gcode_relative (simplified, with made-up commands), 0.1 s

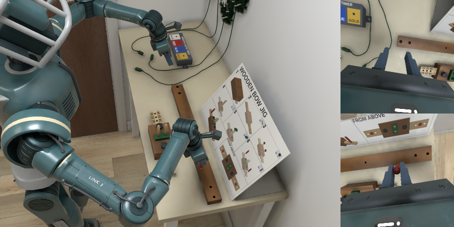R 543 -182 115, 35 2 -94, 8 -100 1, 15. L 530 303 176, 34 -3 -94, -8 -100 0, 40. Base. Camera 244 -873 1185, 16 65 -75, 98 -21 3

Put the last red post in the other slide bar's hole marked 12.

T1 G91 G1 X-5.5 Y25.3 Z1.7 A0.0 B0.0 C1.0 S0.0
